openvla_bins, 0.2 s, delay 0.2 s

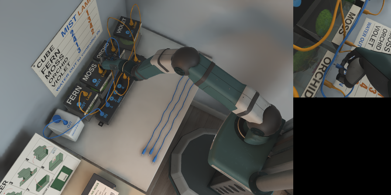R -203 -217 1375, -31 -71 64, -95 28 -14, 1, tips 17 35 106, 19 56 109, 7 45 63. Base. Camera 1361, 2 -37 -93

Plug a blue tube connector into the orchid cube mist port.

128 129 132 128 128 128 0 128 130 127 129 126 127 128 128 128 128 128 128
